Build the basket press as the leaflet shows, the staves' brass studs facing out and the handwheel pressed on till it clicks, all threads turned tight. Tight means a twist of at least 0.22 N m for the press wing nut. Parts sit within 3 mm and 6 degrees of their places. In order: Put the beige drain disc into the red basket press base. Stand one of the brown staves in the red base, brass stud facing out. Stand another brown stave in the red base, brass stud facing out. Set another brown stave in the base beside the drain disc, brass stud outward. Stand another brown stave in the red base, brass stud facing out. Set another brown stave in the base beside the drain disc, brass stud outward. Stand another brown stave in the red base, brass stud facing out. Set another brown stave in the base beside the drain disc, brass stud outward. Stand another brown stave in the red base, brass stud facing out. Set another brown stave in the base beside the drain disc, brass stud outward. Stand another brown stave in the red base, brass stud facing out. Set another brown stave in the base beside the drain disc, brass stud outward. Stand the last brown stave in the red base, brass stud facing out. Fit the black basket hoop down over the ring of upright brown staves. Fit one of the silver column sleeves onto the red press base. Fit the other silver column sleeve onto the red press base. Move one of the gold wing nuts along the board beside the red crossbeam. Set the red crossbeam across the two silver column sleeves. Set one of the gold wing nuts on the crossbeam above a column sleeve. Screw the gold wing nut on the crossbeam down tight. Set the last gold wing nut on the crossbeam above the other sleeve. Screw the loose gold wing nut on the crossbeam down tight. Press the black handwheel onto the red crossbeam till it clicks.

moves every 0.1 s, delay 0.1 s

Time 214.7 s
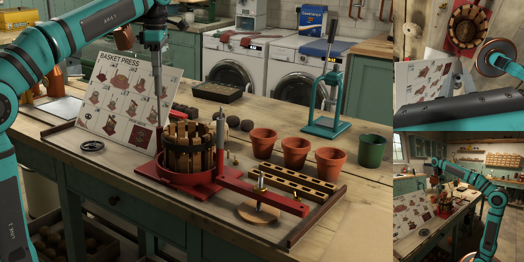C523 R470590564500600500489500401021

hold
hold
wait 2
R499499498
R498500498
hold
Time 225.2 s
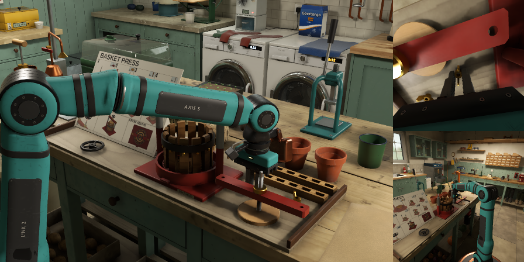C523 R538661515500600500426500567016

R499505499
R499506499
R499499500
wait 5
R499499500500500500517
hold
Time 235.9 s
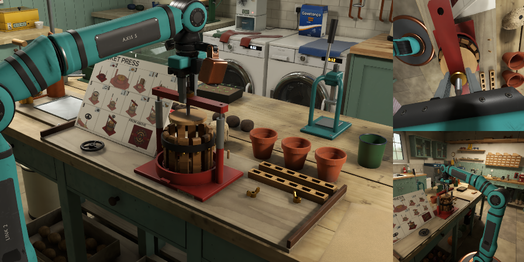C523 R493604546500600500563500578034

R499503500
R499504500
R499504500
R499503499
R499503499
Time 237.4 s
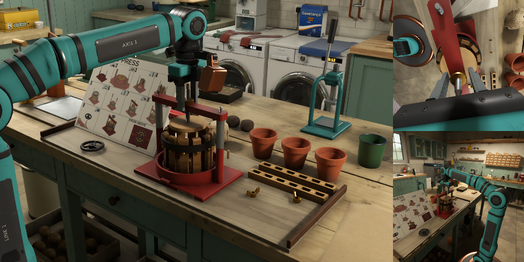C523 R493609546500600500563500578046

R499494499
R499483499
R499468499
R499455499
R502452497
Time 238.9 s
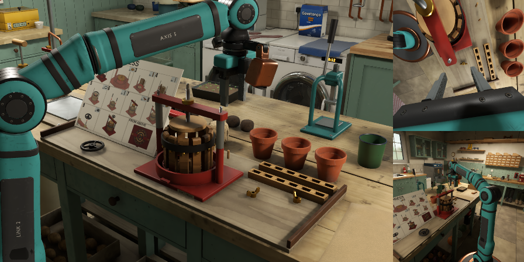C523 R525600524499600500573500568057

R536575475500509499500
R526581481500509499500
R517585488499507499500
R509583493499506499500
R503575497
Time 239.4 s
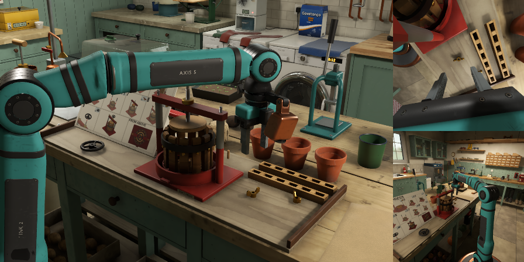C523 R538631516500600501581500559057

R500561499
R499544500
R499527500
R499513500
hold
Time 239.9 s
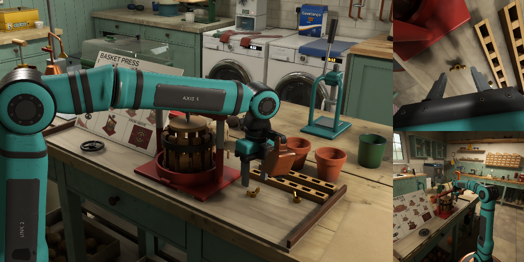C523 R539652515500600500582500557057

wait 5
R499499501
hold
hold
R498504499500501500500
R498510499
R498516499
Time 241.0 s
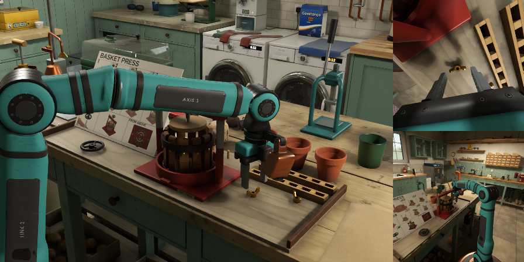C523 R539653516500600500582500557057

R499517499501501500500
R498515499
R499511499500501500460
R499506500500500500460
R499502500500500500460
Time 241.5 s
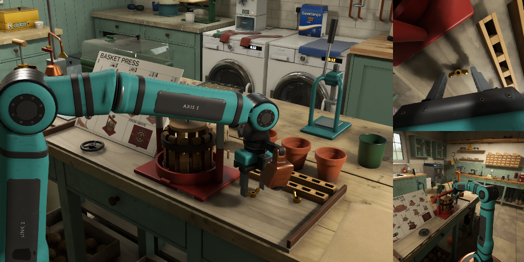C523 R538659515500600501583499556057

hold
hold
hold
R499499500500500500460
R499499500500500500490
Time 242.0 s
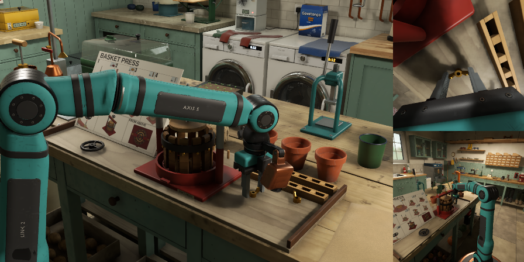C523 R538660515500600501583500556044

R499498500500500500490
R499491501500499500490
R500483504500497500500
R503476516500493500500
R506473530500487500500
R510473547500479500500
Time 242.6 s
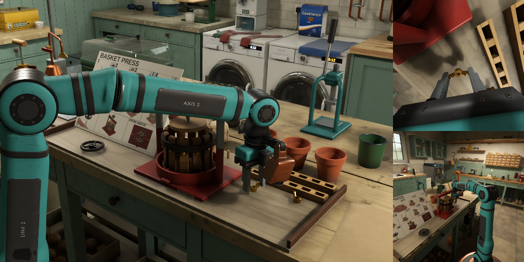C523 R539655519500600501579500561044

R512472558500472500500
R508470564500466500500
R501466564500463500500
R491462560501460500500
R482459554501458500500
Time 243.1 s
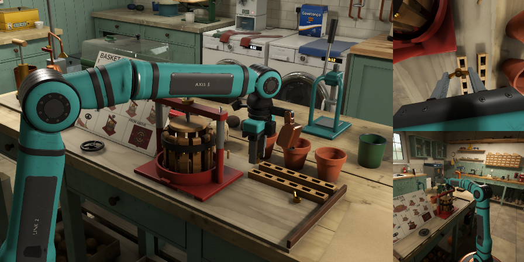C523 R542643543500600499545501589044

R475458548501457500500
R470457542501456500500
R466457538501456500500
R464456534501455500500
R463457532500455500500
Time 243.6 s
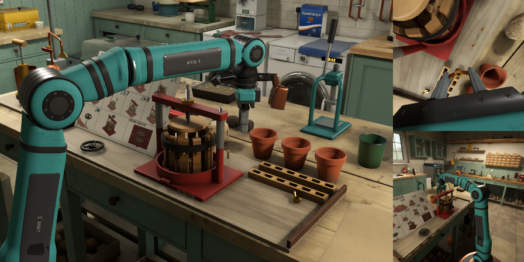C523 R532628559500600500492500600044

R462457530500455500500
R460457528500455500500
R458457525500455500500
R456457523501455500500
R455456521501455500500
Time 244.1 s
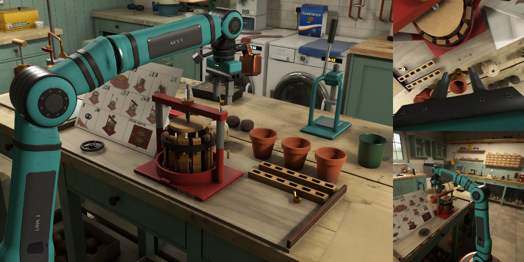C523 R515609571501600500431501572044

R452457517500456501500
R450457513500457501500
R446458506500458501500
R442459497500458500500
R439463484500460500500
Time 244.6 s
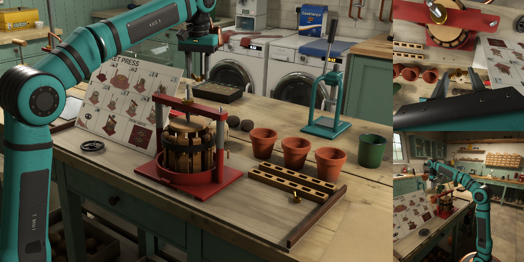C523 R497595576500600500403501526044

R438469474500463500500
R442476469500468501500
R449484469500475501500
R462495476500482501500
R475508484500489501500
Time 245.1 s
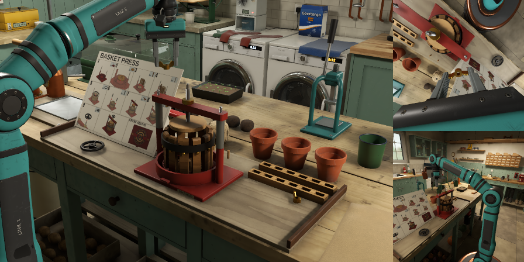C523 R473584566501600500403501478044

R487523492
R494534496
R498536498
R499529498
R499517499
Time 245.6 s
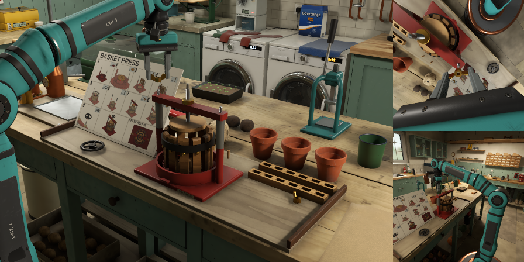C523 R470595564500600500404500473044

hold
hold
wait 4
R500499498
hold
hold
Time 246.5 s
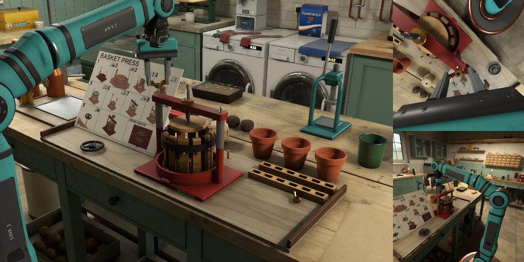C523 R470598564500600500404500473044

R499499498
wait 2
R499500499
R499502498
R499504498
R499505498
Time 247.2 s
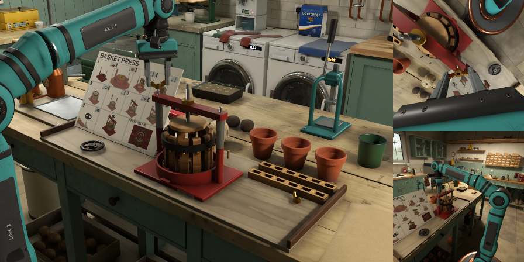C523 R470598564500600500404500473044

R499505499
R500505499
R500505499
R500506499
R499506499
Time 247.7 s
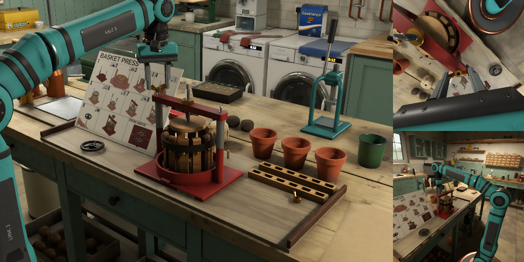C523 R470601564500600500404500473044

R499506499
R499505499
R499507498
R499499499
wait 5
R499499499500522500500
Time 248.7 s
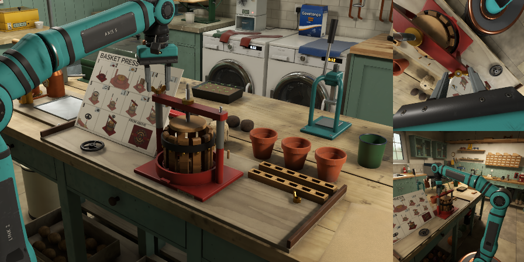C523 R470602564500600500404500473044

R499499499500544500500
R499499499500563500500
R499499499500566500500
R499499499500549500500
R499499499500528500500
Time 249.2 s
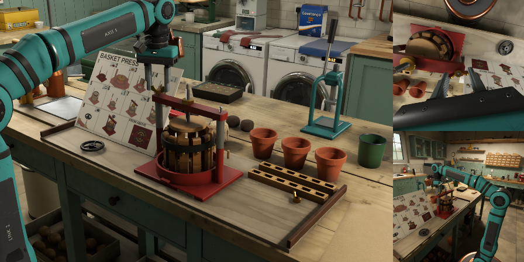C523 R470602564500600500406500535044

hold
hold
hold
hold
R499499499500500500518
hold
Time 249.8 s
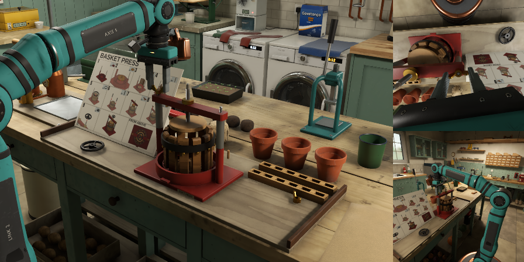C523 R470602564500600500413500549044

hold
hold
R496497494
R491494486
R482493484
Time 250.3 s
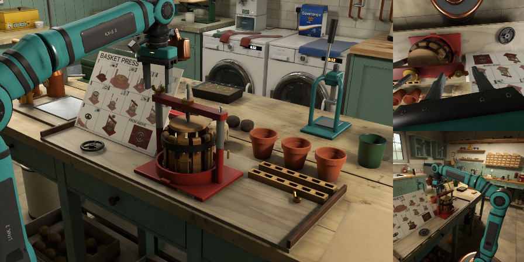C523 R470602564500600500413500549062

R472494490
R468497503
R468499516
R476499524
R487499528
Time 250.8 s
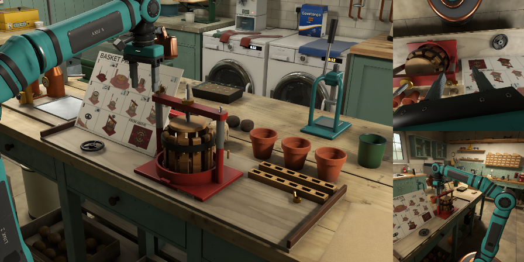C523 R460601563500600500413500549062

R499499528
R510499525
R517499520
R522499512
R523500502
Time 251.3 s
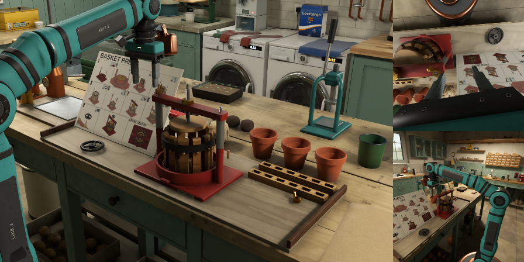C523 R461601573500600500413500550062

R520499491
R514499482
R507499475
R498499472
R489499472
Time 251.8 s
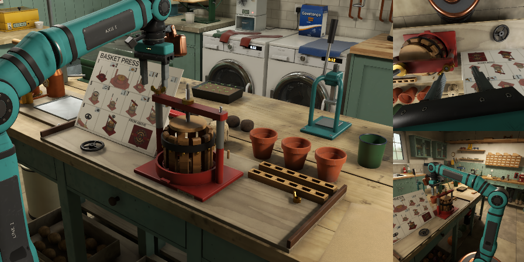C523 R467601570499600500413499549062

R482498477
R477499485
R476498495
R478499506
R484499515
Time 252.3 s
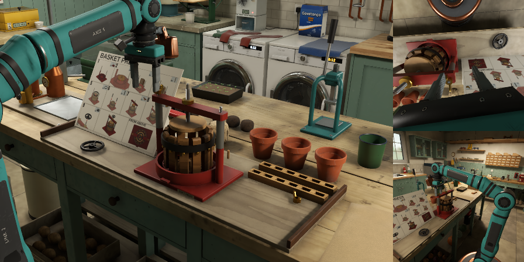C523 R460601563500600500413500549063

R491499522
R500499525
R509500525
R516500521
R521500514
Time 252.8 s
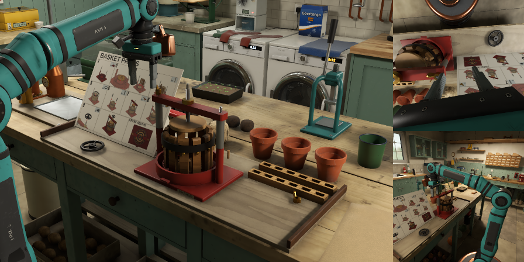C523 R459601571500600500413500550062

R523500504
R521499493
R515499483
R508499476
R499499473
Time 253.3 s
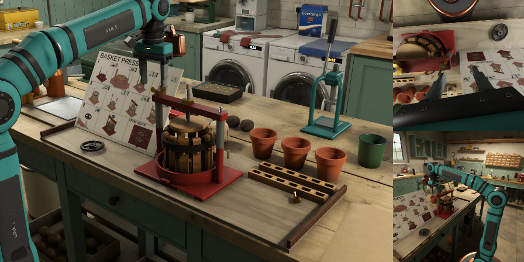C523 R467601571499600500413499549062

R490498472
R483498476
R478498483
R476498493
R478500504
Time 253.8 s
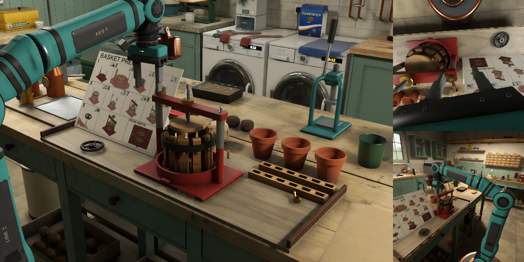C523 R461601563500600501413500549062

R483500514
R490499521
R499499525
R508499526
R515500521
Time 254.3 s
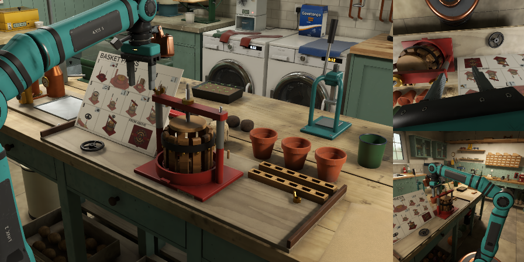C523 R458601569500600500413500549062

R521500515
R523500505
R521499494
R515498485
R509499477
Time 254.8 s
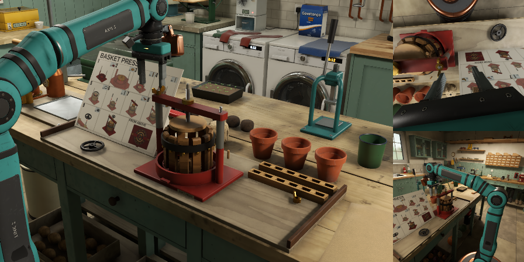C523 R465601573499600500413499549062

R501499473
R492499471
R484498475
R478499482
R476498492
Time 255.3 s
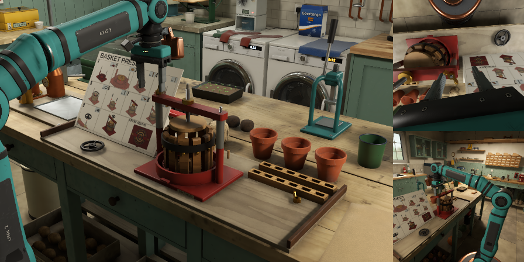C523 R464601564500600501413499549062

R477500503
R482499512
R489499520
R498499525
R507499526
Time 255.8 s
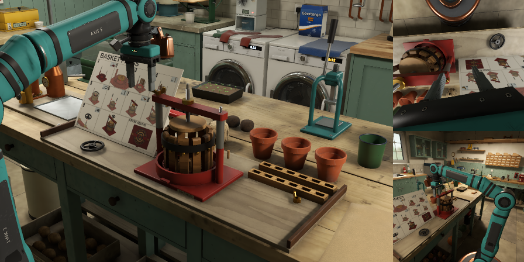C523 R458601567500600500413500549062

R514500523
R520500517
R522500507
R521499496
R516498485
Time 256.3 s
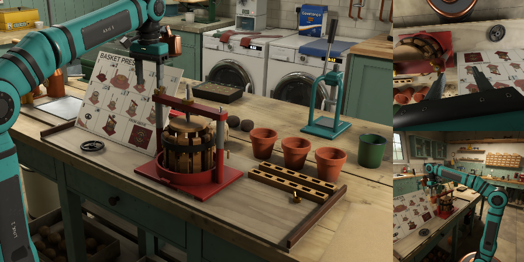C523 R464602574499600500413500549062

R511499477
R502499473
R494499472
R493498476
R501499485
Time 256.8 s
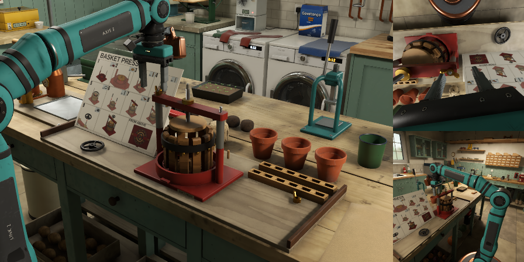C523 R466602566500600501413499549062

R510500493
R515503499
R513504500
hold
hold
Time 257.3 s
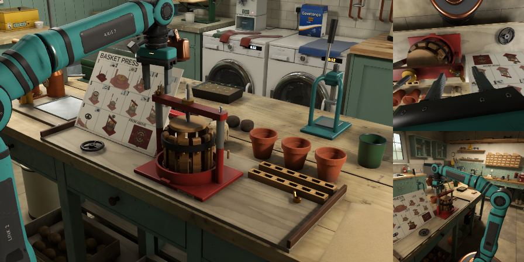C523 R470603564499600500413499549062

hold
hold
R500500500
R501500500500500500464
hold
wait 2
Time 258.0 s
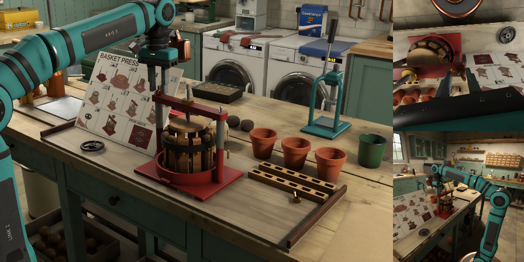C523 R471603564500600500413500549026

R499499499500503500500
R499499499500518500500
R499499499500536500500
R499499499500550500500
R499499499500556500500
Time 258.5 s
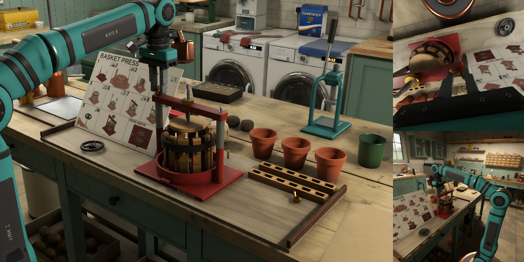C523 R470603564499600500431499572026

R500499499500558500500
R500499499499559500500
R500499499499559500500
R500499499499559500500
R500499499500558500500
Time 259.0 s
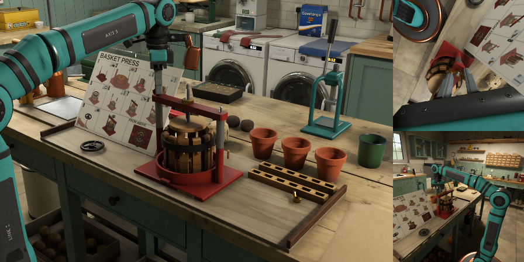C523 R470603564499600500496500600026

R500499499500557500500
R499499499500547500500
R499499499499537500500
R499499499499528500500
R499499499500524500497
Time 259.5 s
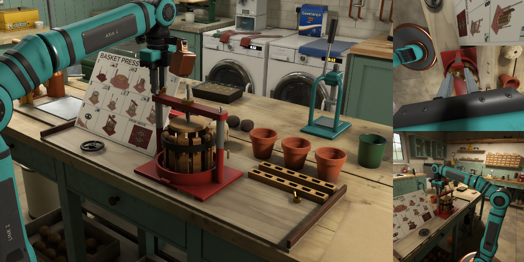C523 R471603564499600500562501579027

R499499500500522500509
R499499500500522500500
R499499500500518500500
R499499500500514500500
R499499499500496500500
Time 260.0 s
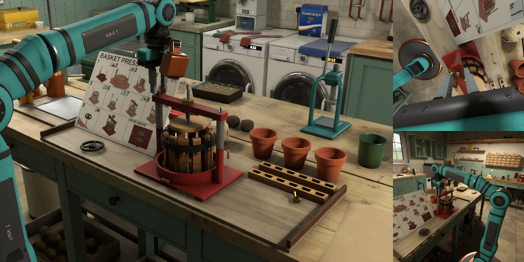C523 R471603564499600500580501560027

hold
hold
hold
hold
R499488499
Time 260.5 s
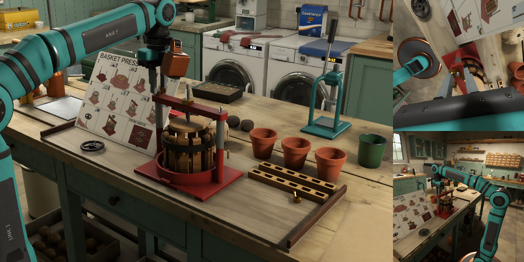C523 R471603564499600500576501565026

R501477499500499500500
R509469500500495500500
R521470502500491500500
R539482504500484500500
R555495505500478500500
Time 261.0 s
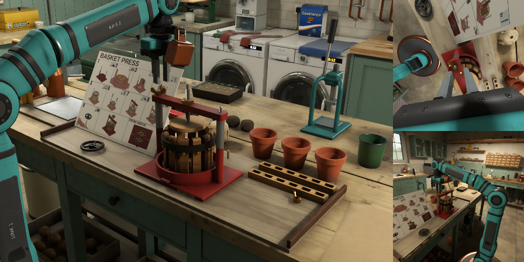C523 R476594565499600500570501571026

R567509503500472500500
R572517499501468499507
R571522492501465499500
R569524486501463499500
R566525480500461499500
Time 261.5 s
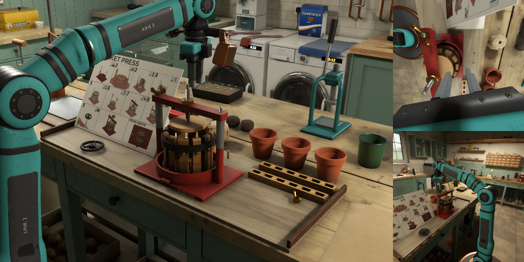C523 R500599565499600500539500592033

R564525476500460499500
R561525472500459499500
R559525469500458499500
R557525467500458499500
R556525465500458499500
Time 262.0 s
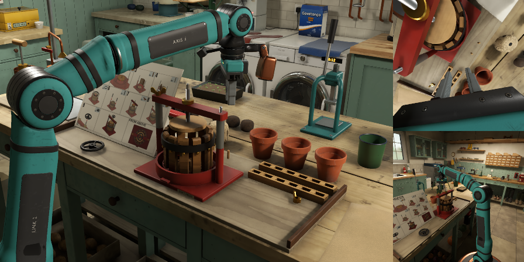C523 R525610555500600500485500599033

R555525463500458499500
R553525460500459500500
R551525457500459500500
R549524453500460500500
R546524448501461499500
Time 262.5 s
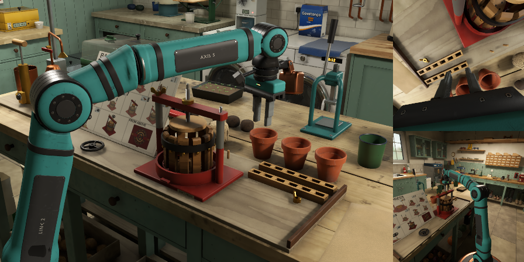C523 R547620540500600500434500575033

R542524442501462499500
R536527437500464499500
R531531436500467499500
R524539445499471500500
R517546457500477500500
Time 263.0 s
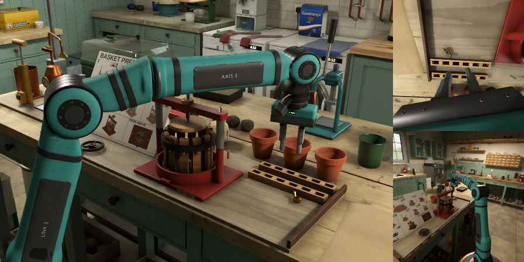C523 R564633515500600501405500530033

R510553474499485500500
R504554487
R500545496
R499533500
R498518501
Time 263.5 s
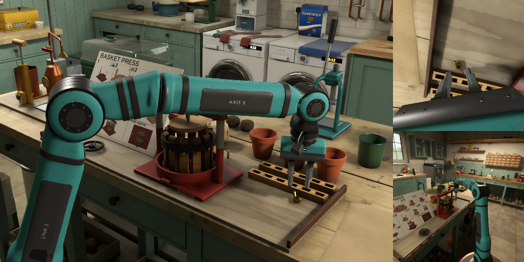C523 R567651508500600500401500517033

hold
hold
hold
R499499500
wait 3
R498499501
hold
hold
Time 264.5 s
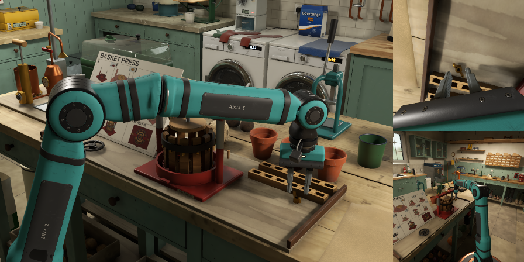C523 R567655509500600500402500517033

R499504502
R499510502
R499515502
R499516501
R499513501
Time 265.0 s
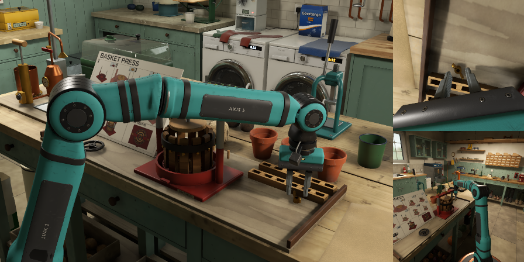C523 R567658509500600500402500517033

R499510501500500499467
R499506501
hold
hold
R498499500
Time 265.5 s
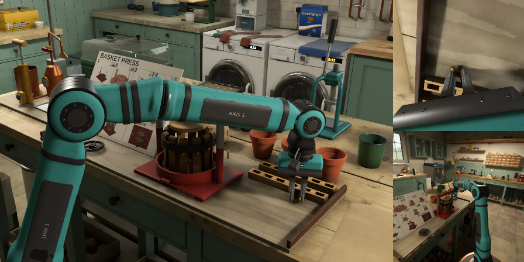C523 R567661509501600500402501517016

R497492500
R495483501
R487468504
R477456508
R465443512
R456434516
